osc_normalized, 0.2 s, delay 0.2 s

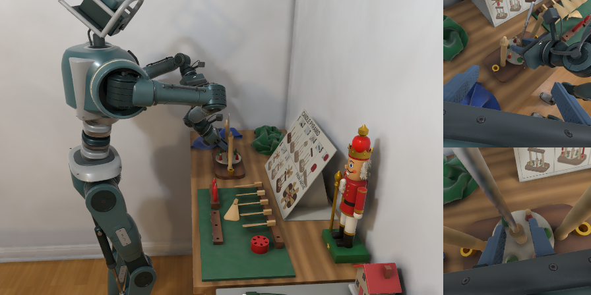R 517 -14 84, 70 -24 -67, -32 -95 0, 36. L 466 153 258, 21 -64 -74, -95 -32 0, 110. Base. Camera -176 -1421 773, 39 83 -40, 91 -42 1

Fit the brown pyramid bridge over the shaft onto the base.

[-0.118, 0.034, 0.108, 0.001, 0.000, -0.007, 0.28, 0.000, 0.000, 0.000, 0.000, 0.000, 0.000, -1.00, 0.000, 0.000, 0.000]
